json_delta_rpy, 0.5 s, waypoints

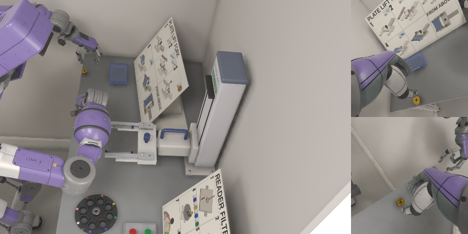R 349 155 861, 0 0 -100, -44 90 0, 42, tips 15 18 124, 24 75 125, 6 75 125, -10 40 66. L 345 427 909, 1 0 -100, -98 -20 0, 43, tips 15 -18 124, 24 -76 126, 6 -75 126, -10 -40 66. Base. Camera 503 -811 2026, 14 64 -76, 99 -5 14

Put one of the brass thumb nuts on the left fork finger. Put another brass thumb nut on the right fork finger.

{"right": {"position": {"x": -0.4, "y": 0.1, "z": -4.5}, "thumb": {"thumb_x": 0.2, "thumb_y": 0.7, "thumb_z": 0.0}, "index": {"index_x": 0.0, "index_y": 0.1, "index_z": 0.0}, "middle": {"middle_x": 0.0, "middle_y": -0.8, "middle_z": 0.0}, "ring": {"ring_x": 0.0, "ring_y": -0.3, "ring_z": 0.3}}, "left": {"position": {"x": -26.2, "y": 34.3, "z": -53.3}, "rotation": {"roll": 0.2, "pitch": 0.1, "yaw": -0.1}, "thumb": {"thumb_x": 0.1, "thumb_y": 0.7, "thumb_z": 0.0}, "index": {"index_x": 0.0, "index_y": -0.1, "index_z": 0.0}, "middle": {"middle_x": -0.7, "middle_y": -0.3, "middle_z": -0.3}, "ring": {"ring_x": 0.0, "ring_y": 0.0, "ring_z": 0.1}}, "base": {"forward": 0.1, "left": 0.2, "turn_left": 0.0}}
